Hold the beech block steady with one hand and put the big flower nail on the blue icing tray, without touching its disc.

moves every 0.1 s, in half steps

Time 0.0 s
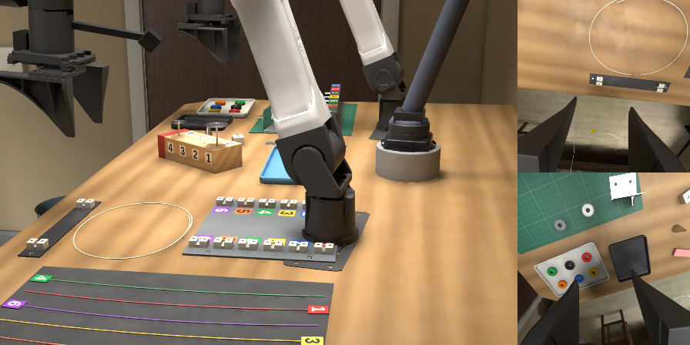C516 R487554634499600499468499405075 L441554493501600501469501405075

hold
R489502486499506501500 L510502513504494493500
R471506466497516503500 L527506532513482484500
R454510444496524504500 L540510553520470474500
R443514427494528506500 L552512570524460467465
R438516417494530506500 L557514581526456462500
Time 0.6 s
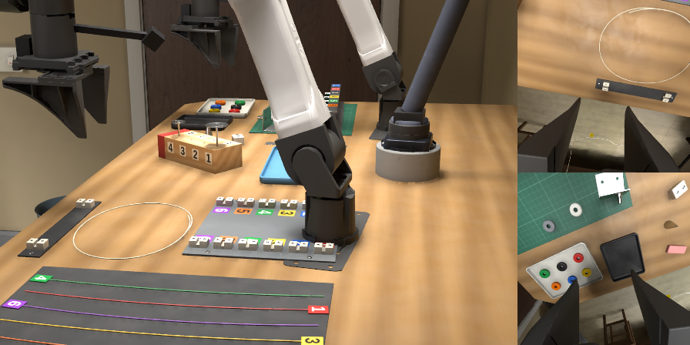C516 R483555628498600499464498407075 L444555498507600506477508403053

R437516413494530506500 L559516583526454459500
R440516410494530506500 L559516586525452457500
R442516410493530504500 L557516584524452456500
R445516410493530504500 L556512586521452456500
R448516410493530501500 L552510581519452455500
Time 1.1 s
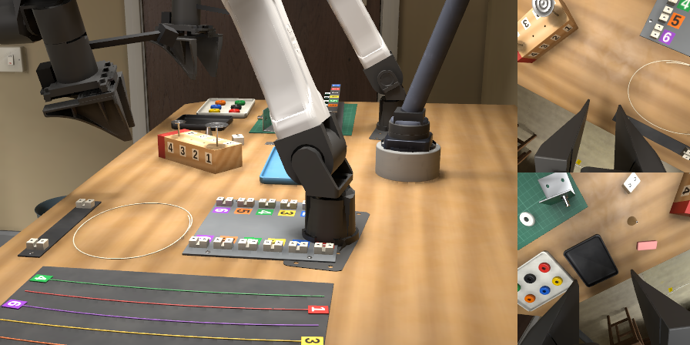C516 R473558613496600497452495412075 L455559510527594522505522403040

R451518410493530501500 L547508577516452455500
R455518409493528501500 L546508573514454455500
R461518406493528501500 L543508567512454453500
R461518403493528501500 L542508566511456455500
R461516400493528501500 L536508563509456453500
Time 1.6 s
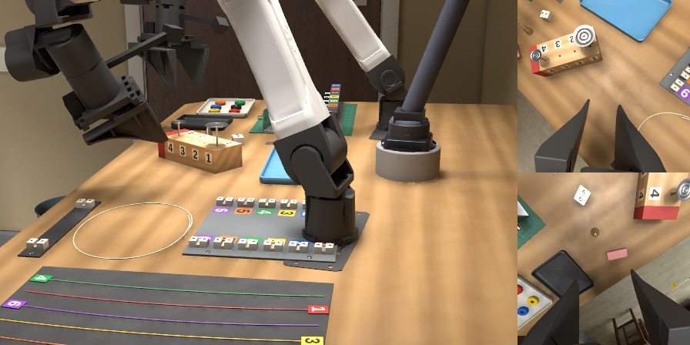C516 R466561596495600495442493419075 L464561521544582536534522409040

R462516399492528500500 L532506562507458453500
R466514400492528500500 L528506561505458452500
R473514398492526500500 L527504558504460453500
R482514404493524499500 L525504552502462455500
R485512412493522499500 L522506544502466458500
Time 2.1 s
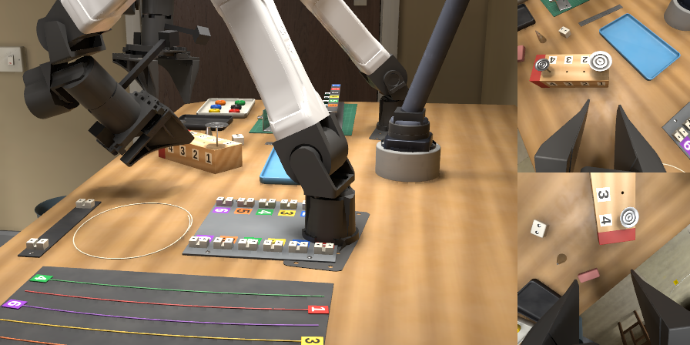C516 R461564578494600492433490427075 L471564529556568548557510418040

R488510427 L515506534501472465500
R489508442494512500500 L510506524501480473500
R492506459 L506504517
L502502513501492490500
R496504487
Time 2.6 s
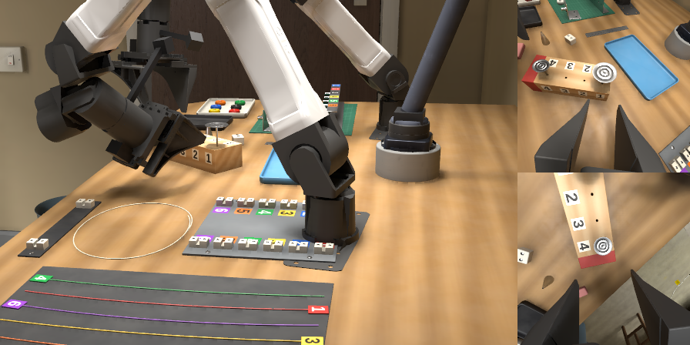C516 R460565568494599491429489431075 L474565533561559553566500425040

hold
hold
R503510494501502496500 L499496507501498496500
R511520494506504489500 L503494508501498493500
R518534490506506486500 L504492513501498490500
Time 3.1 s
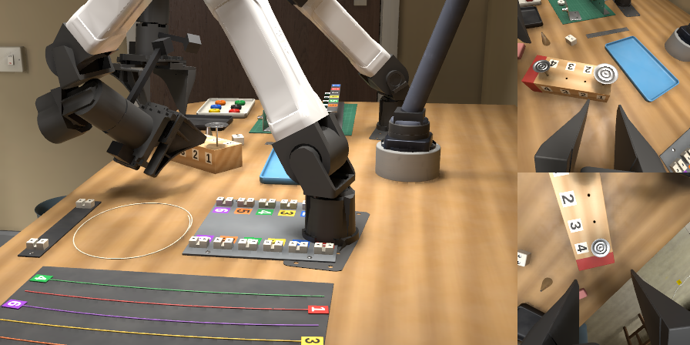C516 R460566567495599491428490432075 L474565533561558553566499425040

R525544483503506486500 L507492515500498489500
R528550488503506483500 L507492518500500489500
R524556496510504479500 L506494520500500489500
R508554500510502482500 L504500518501500490500
R499556499508502489493 L504504518503498494500
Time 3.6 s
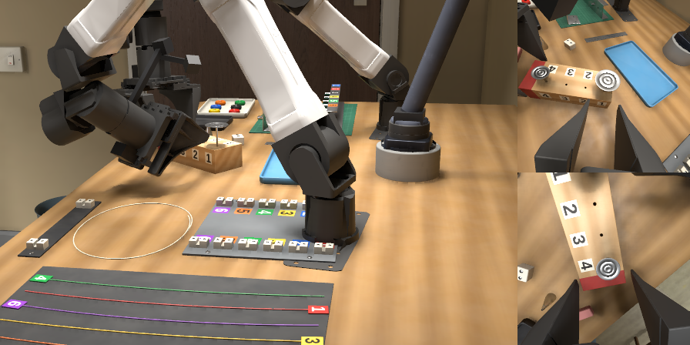C516 R463575565506600494426500432073 L475565536564556553565497424040

R500544500 L504504516
R500530500503502497482 L506504514
R500522500 L506502511
L507500513503498500500
R500516500503502500500
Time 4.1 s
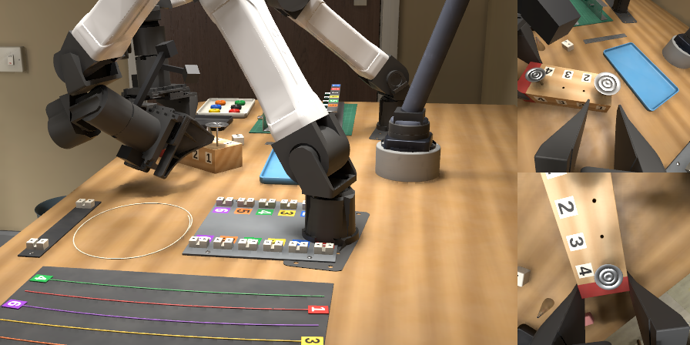C516 R464579565508600495426502433060 L477566537565555552565496424040

L502496510
hold
hold
L504502516503496503493
L512508525501496504500
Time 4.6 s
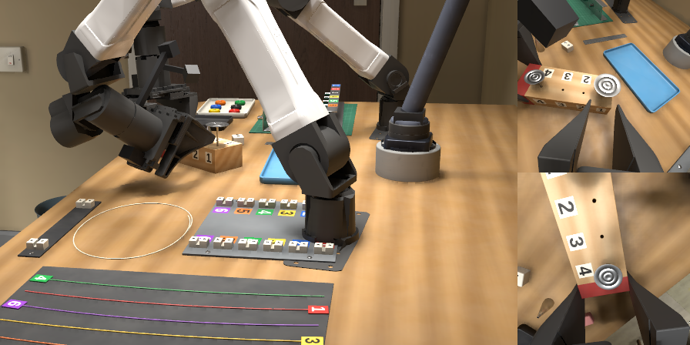C516 R464579565508600495426502433060 L478566538565555552565496424036

L517510531
L516510530
L510506524
L507504518501496501500
L504506513
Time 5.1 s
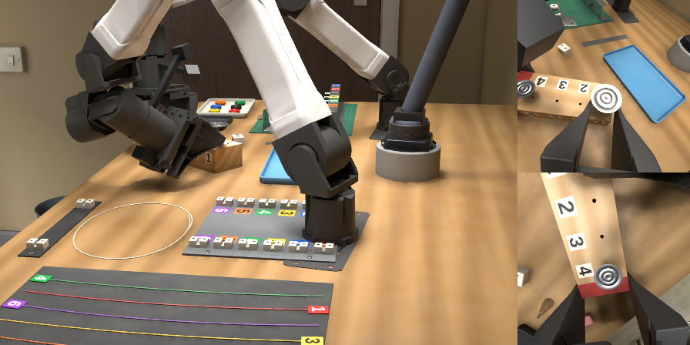C516 R464579565508600495426502433060 L482569541564557552565496424033

L500508508501498499500
L500506506
L499504504
hold
hold
L499500504501498499467
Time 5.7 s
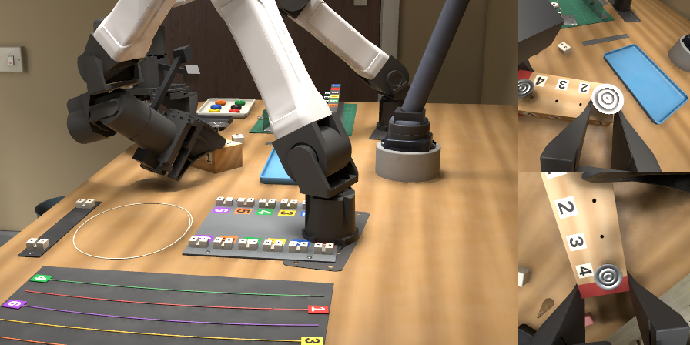C516 R464579565508600495426502433060 L482570542564557552565496424033

hold
hold
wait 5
L500490503500498497500
L503480500
L503470500500498494500
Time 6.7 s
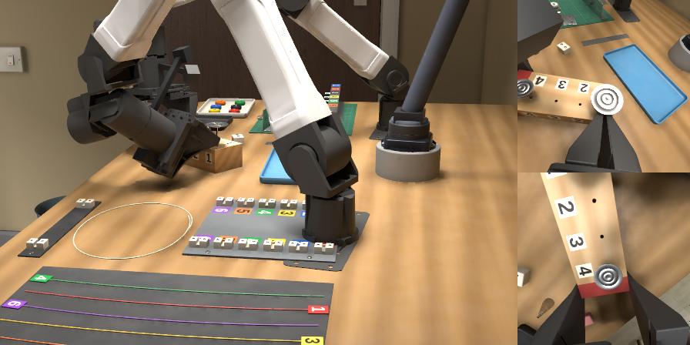C516 R464579565508600495426503433060 L482569542564557552565496424001

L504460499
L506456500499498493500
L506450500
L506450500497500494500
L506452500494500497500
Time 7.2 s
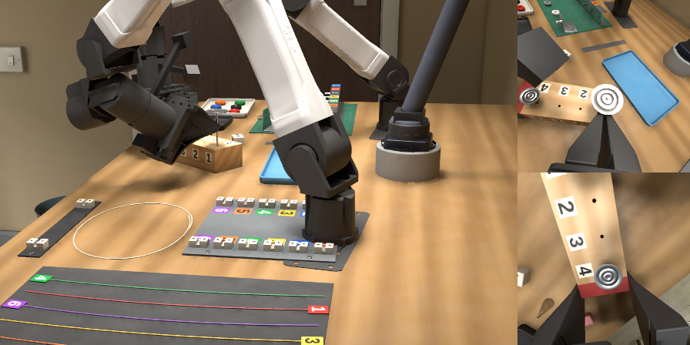C516 R464579565508600495426503433060 L482563542564557552565496424001

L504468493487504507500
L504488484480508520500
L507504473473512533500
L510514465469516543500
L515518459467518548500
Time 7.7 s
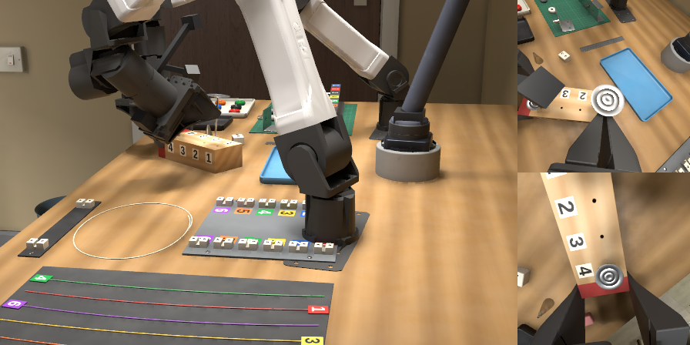C516 R464579565508600495426503433060 L483559540559567545562498421001

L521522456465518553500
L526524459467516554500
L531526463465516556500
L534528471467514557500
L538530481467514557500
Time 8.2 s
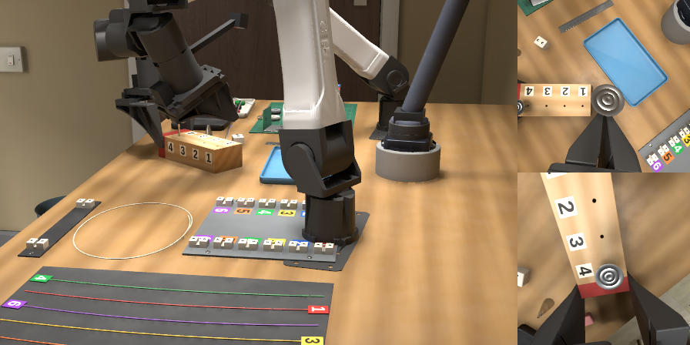C516 R464579565508600495426503433060 L491561534540588526551502414001

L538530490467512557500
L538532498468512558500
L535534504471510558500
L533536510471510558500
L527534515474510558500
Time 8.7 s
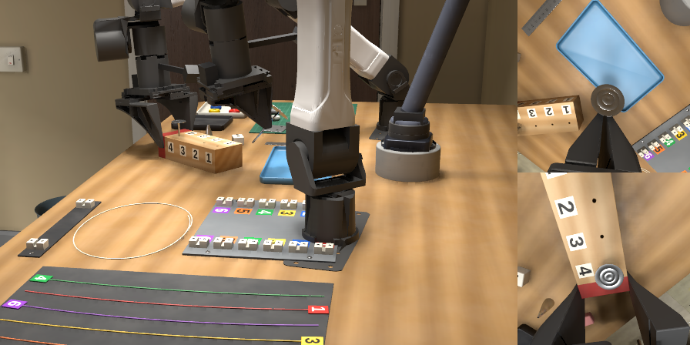C516 R464579565508600495426503433060 L503565533514599507537501407001

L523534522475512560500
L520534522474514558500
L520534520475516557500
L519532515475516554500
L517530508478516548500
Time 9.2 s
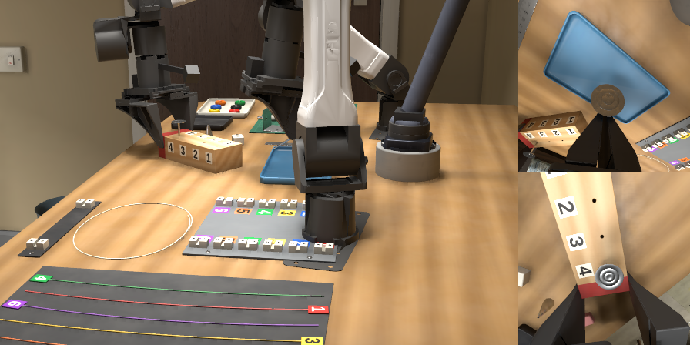C516 R464579565508600495426503433060 L511571538483598493523497403001

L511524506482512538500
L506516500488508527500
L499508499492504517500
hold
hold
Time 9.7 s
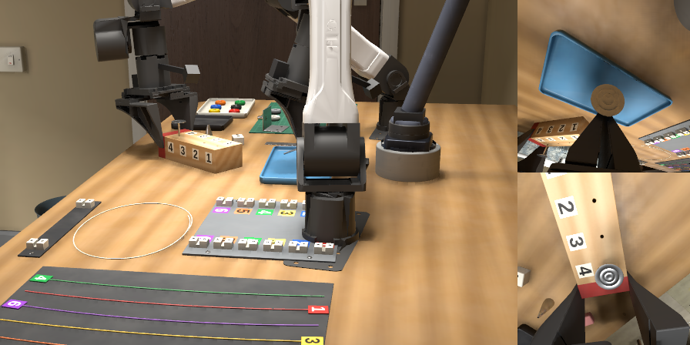C516 R464579565508600495426503433060 L514575539468594487517492402001

L494500497
L494502497
L487512499500500503500
L480522500500502503500
L479528499
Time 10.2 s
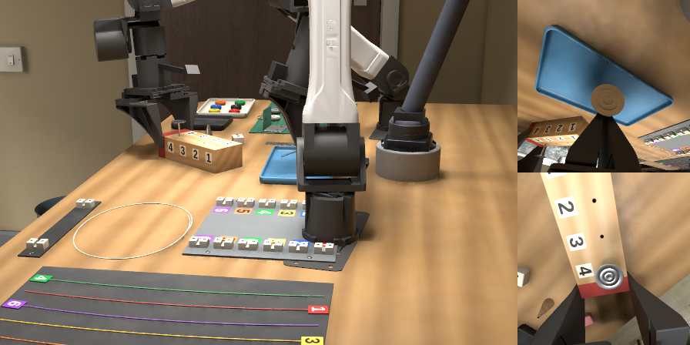C516 R464579565508600495426503433060 L513576538468594486517491402001

L482528502
L486524503
L492518503500504503500
hold
L494506503
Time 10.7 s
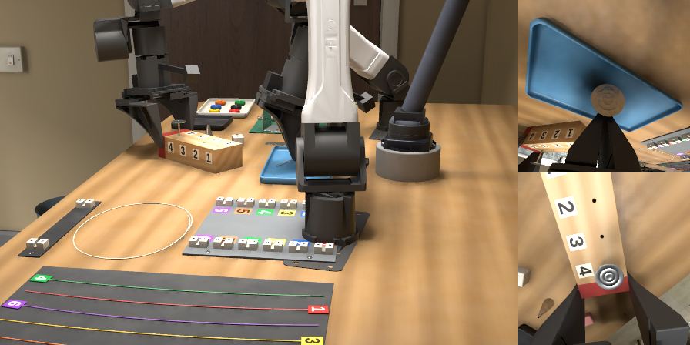C516 R464579565508600495426503433060 L511580538467593486517491402001

hold
hold
R497516500503500500515 L496502501501502501540
L496502501501502501540
L496502501501502501540
L496500501501502501527
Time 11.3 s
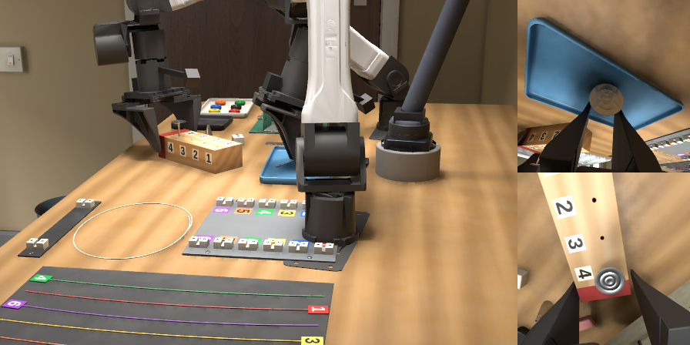C516 R464580565508600496426503433075 L511580538467593486516491402042

hold
hold
R501496504504502501500 L494492497499502501500
R503478511510502501500 L493478487493502501500
R502460516514502506500 L487456479490504502500
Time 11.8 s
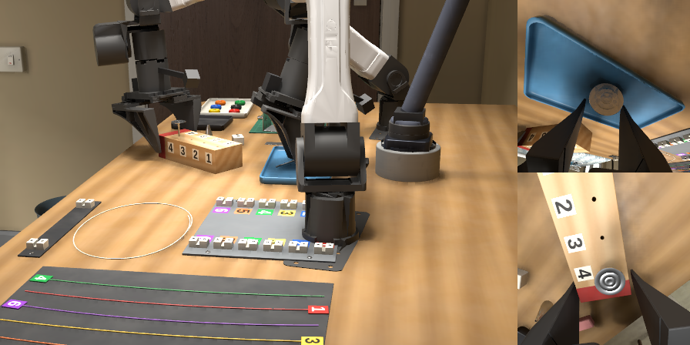C516 R464580565508600497426504433075 L511580538467593486516491402050

R492438517520502514500 L481430473489504500500
R487430521526502522500 L474410469
R486428528530502527500 L471396472
R492432543533500529500 L473400476492504500500
R498434562533498529500 L479416482493504501500
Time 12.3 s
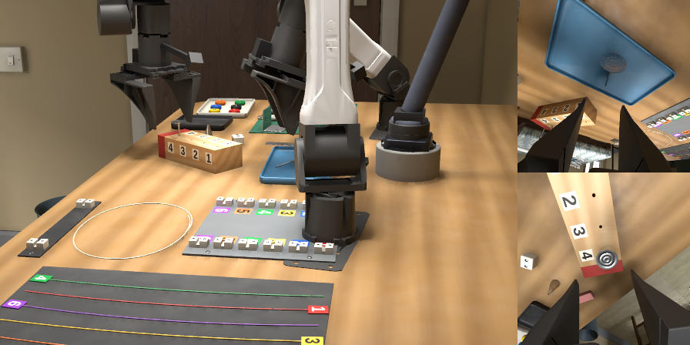C516 R462568567495600508426502433075 L506565538467593486516491402050

R505442572530498524500 L486440486496502501500
R506450568523498520500 L490464490
R505464552 L496480493497502503500
R500478534510498510500
L497496494
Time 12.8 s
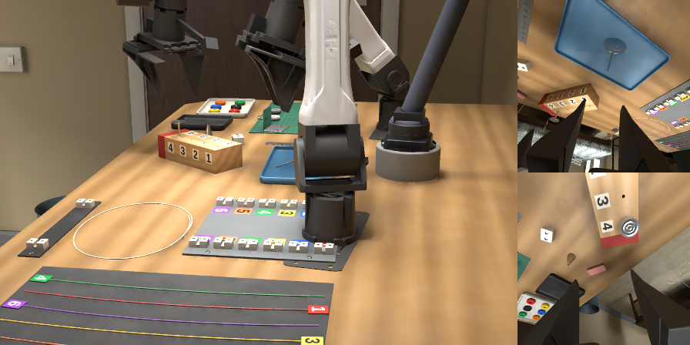C516 R464560578486597520426503433075 L505557537467593486516491402050

hold
hold
hold
hold
hold
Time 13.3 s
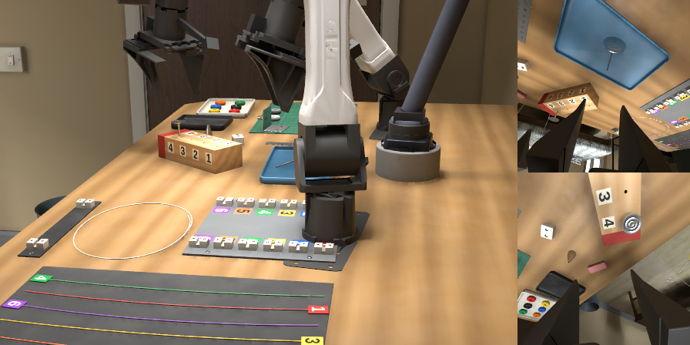C516 R464560578485597521426503433075 L505557537467593486516491402050

hold
hold
hold
hold
hold
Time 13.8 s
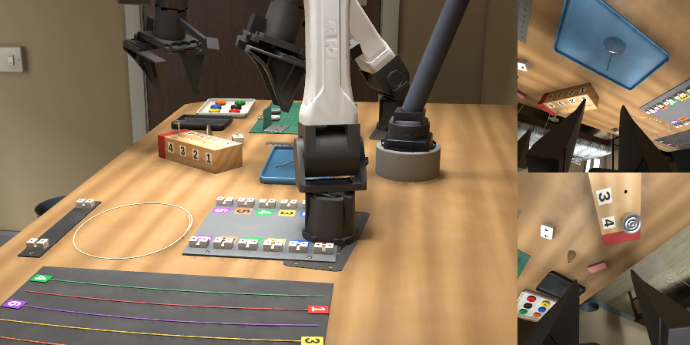C516 R464560578485597521426503433075 L505557537467593486516491402050

done
